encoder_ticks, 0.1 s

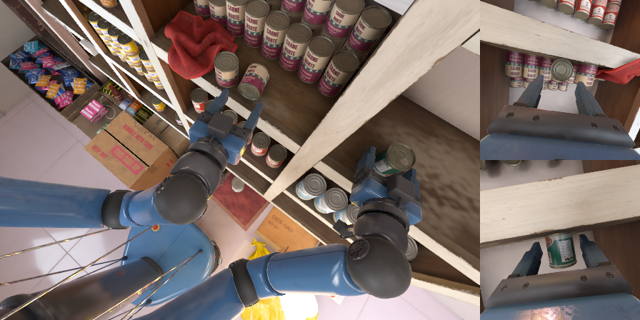R joints 29 38 113 31 -90 -16, 664 -414 1276, 90 8 -42, -9 100 0, 74. L joints -53 40 105 -63 -90 31, 574 -109 1304, 94 23 -26, -24 97 0, 63. Torso joints 710. Camera 382 -252 1698, 24 17 -95, 62 -79 1
2383,2479,3334,2398,1022,1866,74,1447,2504,3248,1335,1028,2406,63,710

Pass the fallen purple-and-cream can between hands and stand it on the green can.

2391,2475,3353,2406,1008,1870,74,1452,2500,3243,1340,1034,2412,63,710
